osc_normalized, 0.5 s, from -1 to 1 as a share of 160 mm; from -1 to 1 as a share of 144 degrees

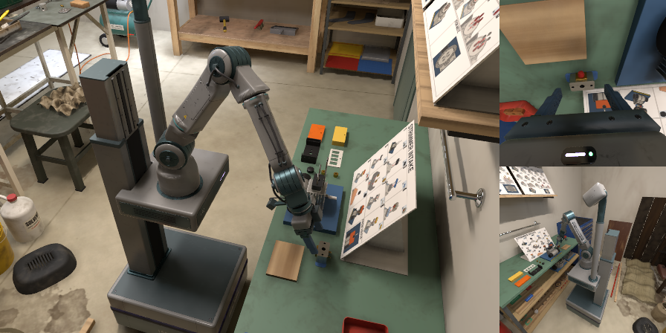R 574 -158 72, 42 2 -91, -2 100 1, 82. Base. Camera 621 -967 987, -23 74 -63, 96 30 0

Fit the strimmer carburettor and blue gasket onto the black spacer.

[0.127, -0.004, -0.284, 0.000, 0.000, 0.003, -0.44, 0.000, 0.000, 0.000]
